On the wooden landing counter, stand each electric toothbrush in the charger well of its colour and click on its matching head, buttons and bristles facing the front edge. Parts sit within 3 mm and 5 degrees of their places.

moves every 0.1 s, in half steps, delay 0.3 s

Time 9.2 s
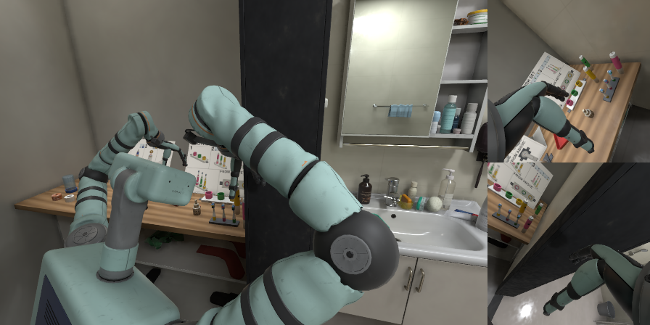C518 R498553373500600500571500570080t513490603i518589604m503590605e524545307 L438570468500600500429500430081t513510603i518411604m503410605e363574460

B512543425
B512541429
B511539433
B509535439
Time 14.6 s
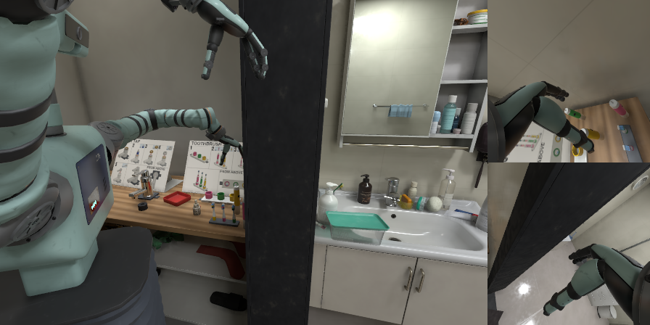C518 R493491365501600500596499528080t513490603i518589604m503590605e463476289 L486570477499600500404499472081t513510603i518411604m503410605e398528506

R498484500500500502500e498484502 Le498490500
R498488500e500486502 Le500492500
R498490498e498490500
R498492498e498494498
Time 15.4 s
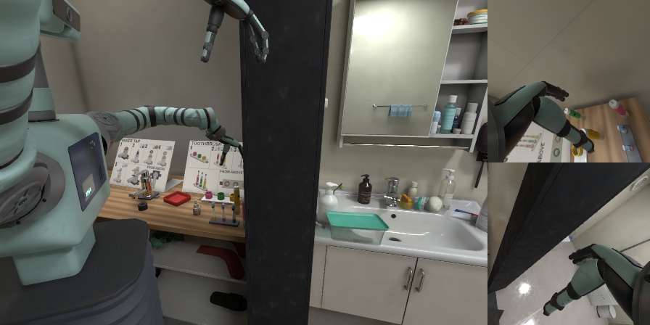C518 R493486365500600500596500528080t513490603i518589604m503590605e462470289 L486570476500600500404500472081t513510603i518411604m503410605e398525506

hold
hold
Li501500500m501500500
Li502500500
Lm502500500
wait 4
L503506492500496500500t500496501i500507501m500504500
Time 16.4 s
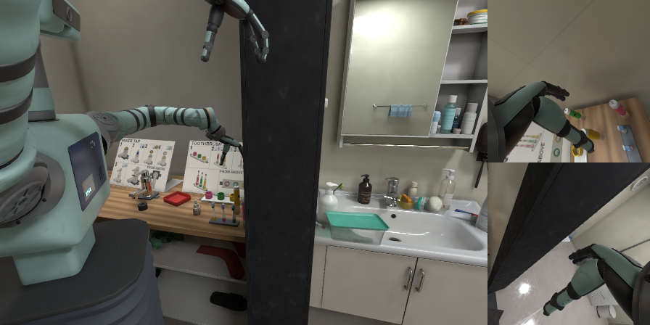C518 R493486365500600500596500528080t513490603i518589604m503590605e462470289 L486570476500600500404500472081t513510603i520411604m506410605e398525506

L510516485500490500500t500491501i500513501m500510500
L519528477500484500500t500488501i500514501m500512500
L527542467500476500500t500487500i500511500m500512500
L530554460500470498500t500489500i500511500m500512500
L532560456500468498500t500489500i500509500m500512500
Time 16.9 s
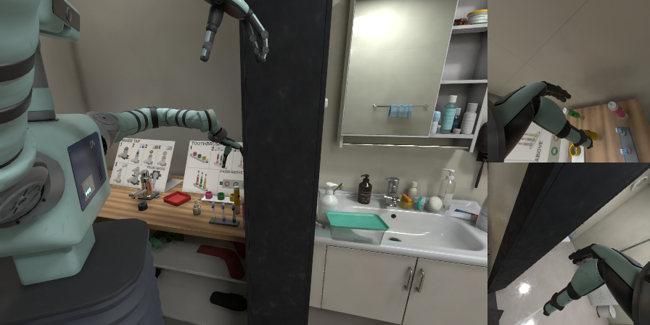C518 R493486365500600500596500528080t513490603i518589604m503590605e462470289 L489575473499600500407499463064t513500605i520425606m506421605e403529505

L527564463500470498500t500495500i500504500m500505500
L520560473502474498500t500496500i500502500m500505500
L510548483502480500500t500501500m500501500
L501534492500486500500t500490499i500507499m500506499
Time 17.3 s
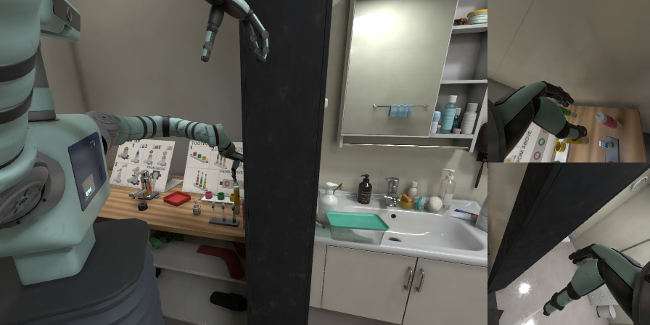C518 R494486365500600500596500528080t513490603i518589604m503590605e462470289 L495587465500600499417499444043t513489605i520434606m506433605e417539499

L498518498t500499500i500501500m500501500
L498504498500498498500t500493499i500503499m500504499
Lt500502500i500497500m500499500
hold
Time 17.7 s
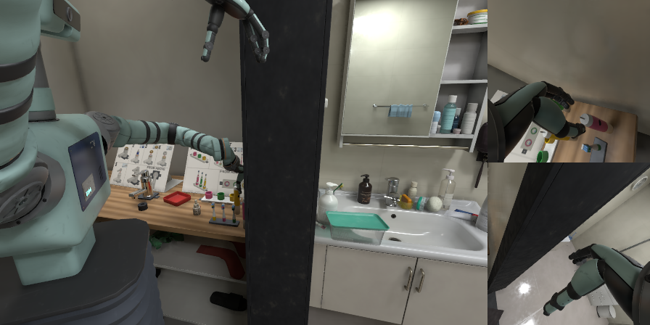C518 R494486365500600500596500528080t513490603i518589604m503590605e462470289 L497595463500600500424500435034t513484604i520438605m506437605e422544495

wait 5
L496500499
hold
hold
hold
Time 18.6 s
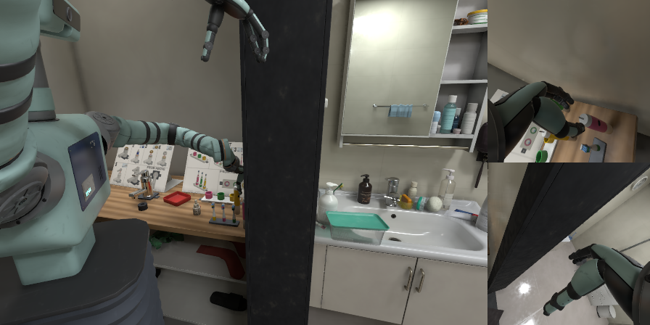C518 R494486365500600500596500528080t513490603i518589604m503590605e462470289 L497595463500600500424500435038t513486604i520435605m506436605e421544496

L496516499
L494536499
L496552499
L498560500t500497500i500502500m500502500
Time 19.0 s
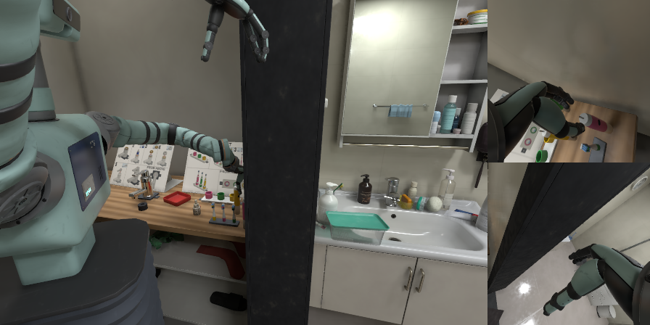C518 R493486365500600500596500528080t513490603i518589604m503590605e462470289 L497596463500600500424500435038t513486604i520435605m506436605e421545495

L498546500500500500500t500491500i500508500m500508500
L498526500t500488500i500512500m500511500
L498512498t500499500i500502500m500501500
L498506498t500494498i500502499m500502499
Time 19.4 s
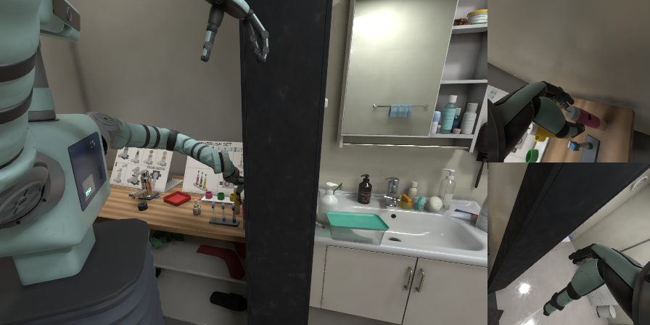C518 R494486365500600500596500528080t513490603i518589604m503590605e462470289 L496608463500600500424500435032t513483604i520438605m506439605e421551494

Lt501488497i499505499m500504499
L498502500t501484496i499508498m499508498
Lt501489497i499506498m499506498
L498502500t501489497i499507498m500507498
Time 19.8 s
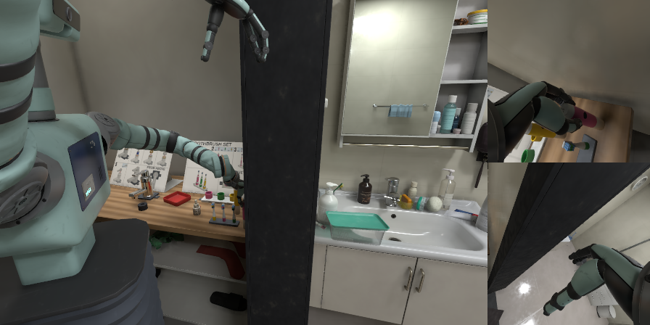C518 R493486365500600500596500528080t513490603i518589604m503590605e462470289 L496610463500600500424500435019t513475603i520444605m506444605e421552494

Lt501488497
L498502500
Lt501487496
hold
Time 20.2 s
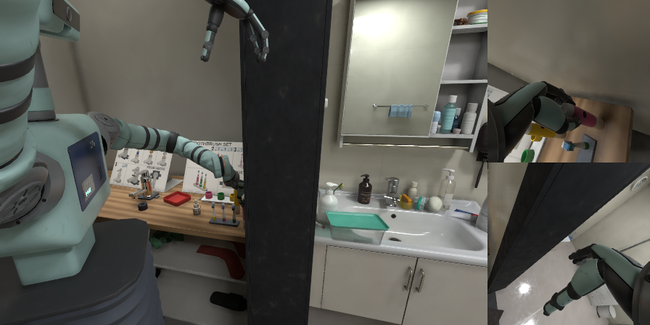C518 R493486365500600500596500528080t513490603i518589604m503590605e462470289 L496610463500600500424500435018t513475604i520445605m505445605e421552494

L498500500
L498488500
L498470500
L496446501
L489426505
L476412511
L463408519e470436528
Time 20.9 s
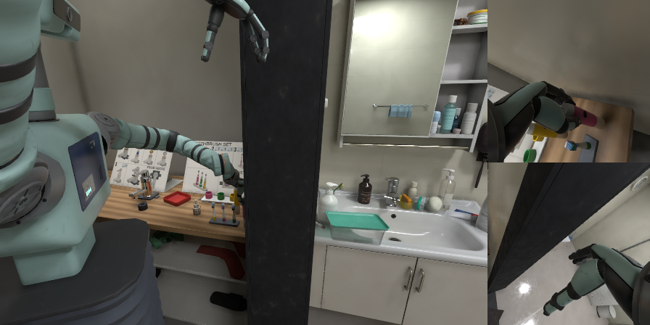C518 R494486365500600500596500528080t513490603i518589604m503590605e462470289 L496605463500600500424500435018t513474604i520444605m505444605e420549495

L447420533500506502500e447430535
L435436545500514502500e420436537
L425454558500518502500
L422470568500522502500
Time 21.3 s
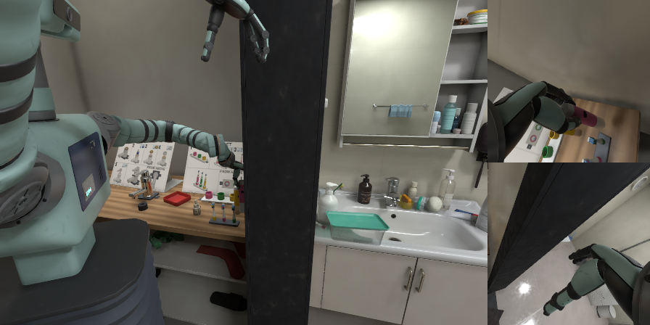C518 R494486365500600500596500528080t513490603i518589604m503590605e462470289 L490586467501600500424500436017t513474604i520445605m505444605e413535501

L425486574500524500500
L428498577500522500500
L434508582500522502500
L440514584500524502500
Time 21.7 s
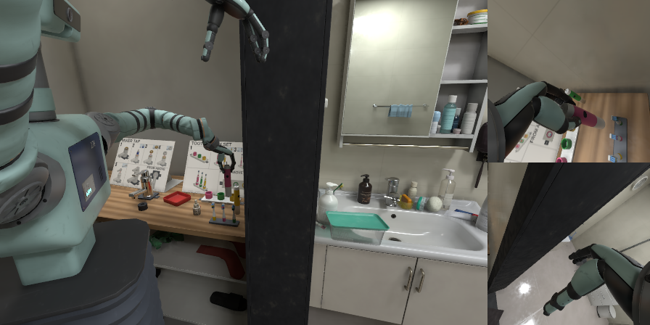C518 R493486365500600500596500528080t513490603i518589604m503590605e462470289 L472577482500600500414500450017t513474604i520445605m505444605e387522506

L445520587500522500500
L451524588500518500500
L457530591500512500500
L463534590500506500500t500487496m500508497
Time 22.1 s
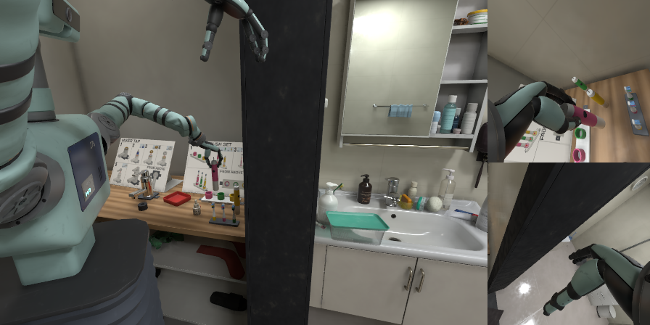C518 R493486365500600500596500528080t513490603i518589604m503590605e462470289 L459581501500600500406499465017t513474604i520445605m505444605e369508502

L472538583
L479542574
L486540553
L492534529
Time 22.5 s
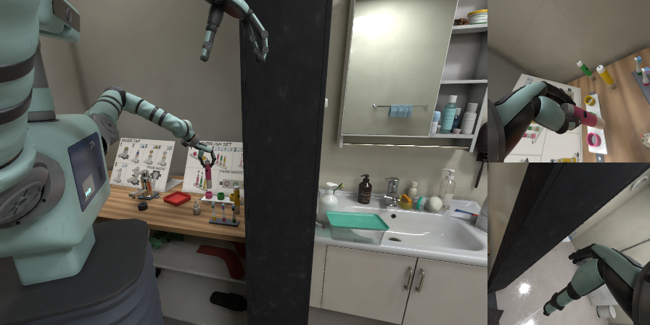C518 R493486365500600500596500528080t513490603i518589604m503590605e462470289 L451587518500600499404499471017t513474604i520445605m506445605e367507501

L496518512
L500506502
hold
hold
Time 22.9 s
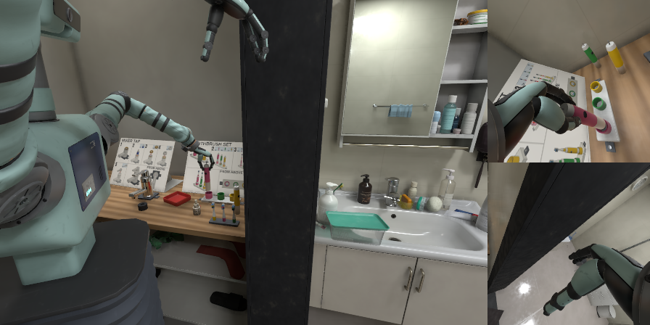C518 R493486365500600500596500528080t513490603i518589604m503590605e462470289 L448595529499600499404499471017t513475604i520445605m506445605e369512503

hold
hold
hold
hold
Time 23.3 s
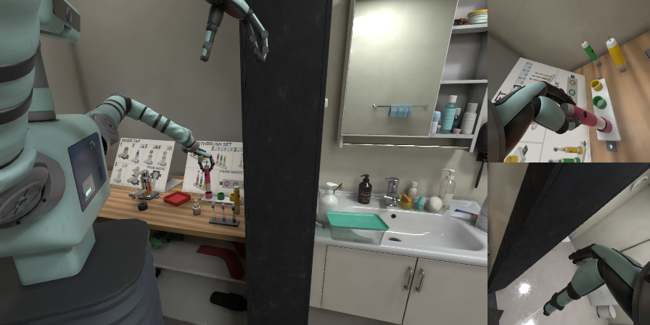C518 R493486365500600500596500528080t513490603i518589604m503590605e462470289 L449596529499600499404499471017t513475604i520445605m506445605e369512503

hold
hold
L500500498
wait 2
L499504496504500499500
L499510494506498499500
L499514494
L498514498502500500500
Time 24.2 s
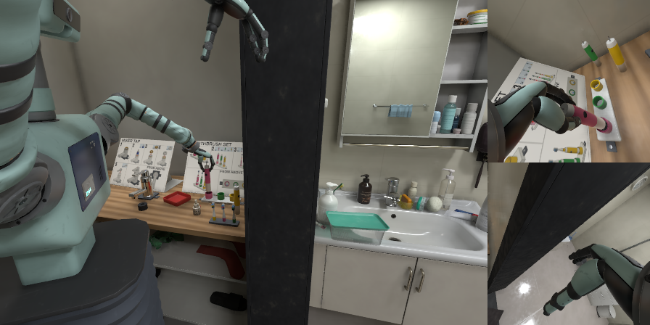C518 R493486365500600500596500528080t513490603i518589604m503590605e462470289 L449596529500600501404500471017t513474604i520445605m506445605e369512503

L500514500
L500514498
L498510498
L498504498
